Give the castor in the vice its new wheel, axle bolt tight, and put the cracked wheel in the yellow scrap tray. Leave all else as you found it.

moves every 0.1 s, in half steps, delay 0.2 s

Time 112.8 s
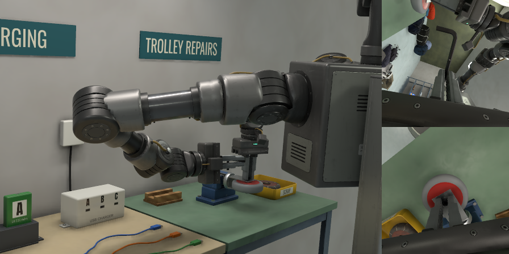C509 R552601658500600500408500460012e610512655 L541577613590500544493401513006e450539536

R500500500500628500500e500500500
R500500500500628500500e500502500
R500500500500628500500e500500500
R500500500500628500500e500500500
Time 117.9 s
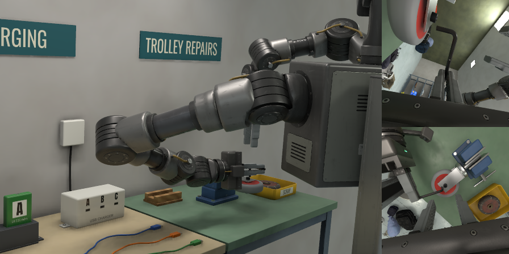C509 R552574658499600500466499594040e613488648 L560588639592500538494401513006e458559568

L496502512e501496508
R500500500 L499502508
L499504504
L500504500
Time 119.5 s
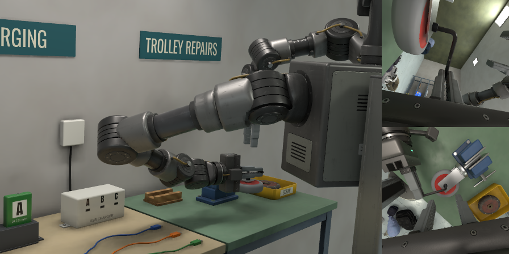C509 R552574658499600500466499594040e612488648 L560591641593500537498400507006e458559570

hold
L500504498504500503500
L500502498502500500500
hold
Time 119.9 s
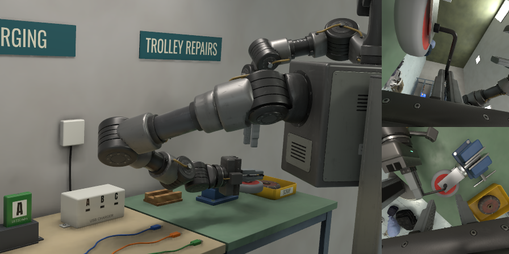C509 R552574658499600500466499594040e612488648 L560592641593500537500400500006e459560570

L500500500
L500500500498500500519
hold
L500500500500500500500
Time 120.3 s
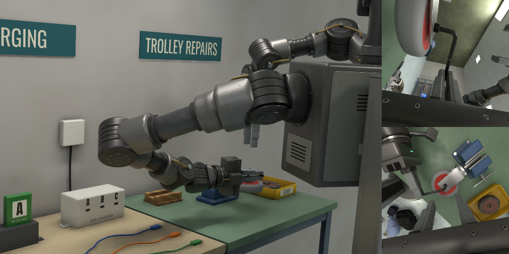C509 R552574658499600500466499594040e612488648 L560593641593500537500400499006e459560570

hold
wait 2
L502500500
L506500501
L508502503
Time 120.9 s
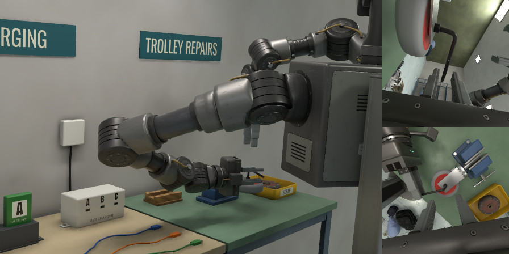C509 R552574658499600500466499594040e612488648 L560593641593500537500400499025e459560570

L508500503
L506500503500500500475
L504498501
hold
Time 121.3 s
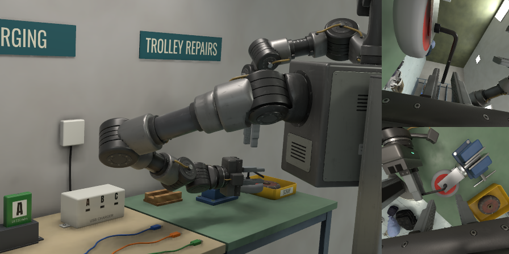C509 R552574658499600500466499594040e612488648 L561593641593500537500400500025e459561571

hold
hold
hold
L500500500500502500500
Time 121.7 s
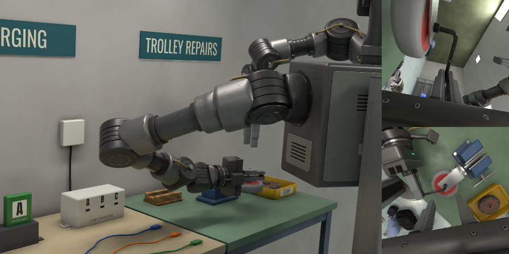C509 R552574658499600500466499594040e612488648 L561593641593500537500400499006e459561571

L496500497500506500500
L492500497500512500500
L491500494500516500500
L490500496500516500500
L490500496500516500500
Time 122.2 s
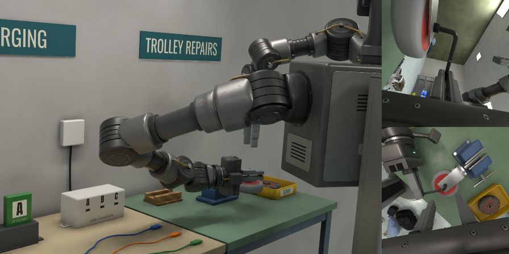C509 R552574658499600500466499594040e612488648 L560593641594500534500400499006e459560572

L488500496500516500500
L487500496500516502500
L487500496500516502500
L487502496500516502500
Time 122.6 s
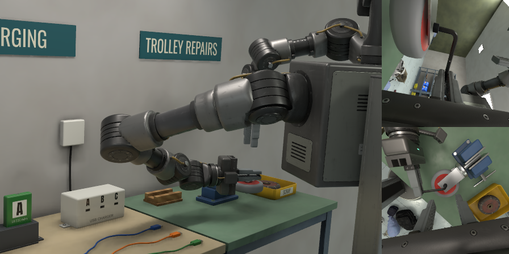C509 R552574658499600500466499594040e612488648 L559592640597500524500400499006e460559574

L486502498500516500500
L484502497500516500500
L484500497500516500500
L484500499500514500500
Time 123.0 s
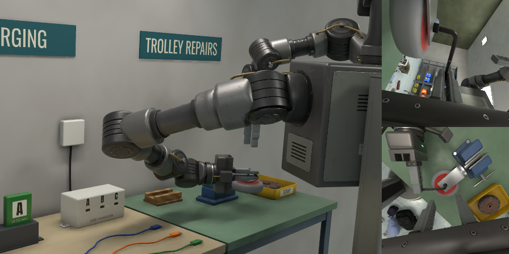C509 R552574658499600500466499594040e612488648 L557592639599500512500400500006e460557577

L484502499502514500500
L482502499502514500500
L482502501502514500500
L482500501500510500500
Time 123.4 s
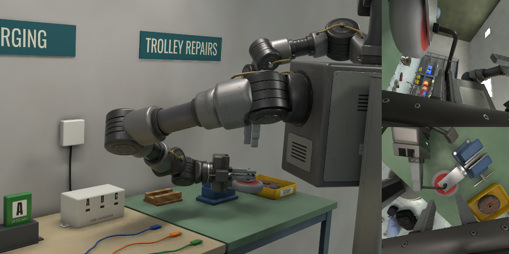C509 R552574658499600500466499594040e612488648 L555592639600500502500400500006e461556581

L483500503500508500500
L483502503500506500500
L485502504502506500500
L485502504502506502500
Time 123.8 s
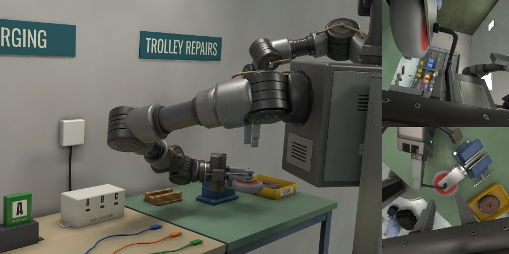C509 R552574658499600500466499594040e612488648 L553592639600500494500400500006e462554585

L498500500500500500500
L498500500500500500500
hold
hold
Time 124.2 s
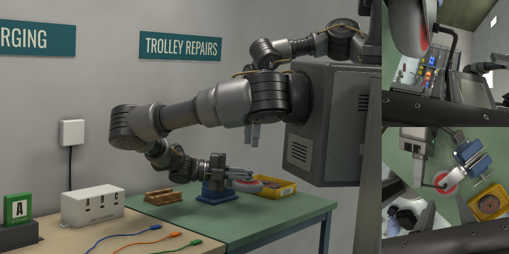C509 R552574658499600500466499594040e612488648 L553592639600500492500400500006e463554587

hold
hold
hold
L494502499502502500500
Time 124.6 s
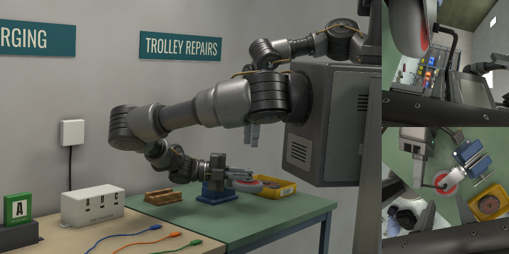C509 R552574658499600500466499594040e612488648 L553592639600500491500400500006e463554586

L492500501
L489500502
L488500502
L485502504
L483502503
